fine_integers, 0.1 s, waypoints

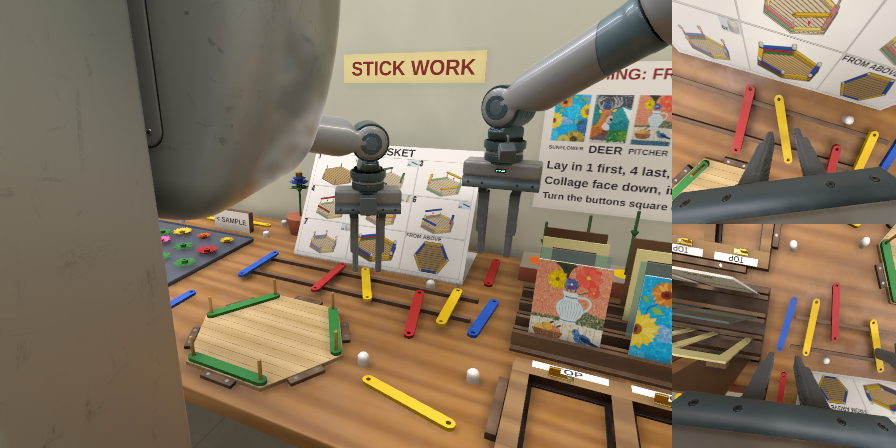R 592 -316 121, 0 0 -100, 19 98 0, 36. L 604 -70 56, 1 0 -100, 23 -97 0, 36. Base. Camera -237 -238 440, 91 25 -32, 26 -96 -1
59237,-31590,12116,-2974,-31235,28,3581,60392,-7032,5563,-31160,-3655,-97,3580,0,0,0

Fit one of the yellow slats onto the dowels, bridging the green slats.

59199,-31555,12137,-3019,-31273,22,3581,60392,-7032,4763,-31152,-3626,19,2680,4,19,0
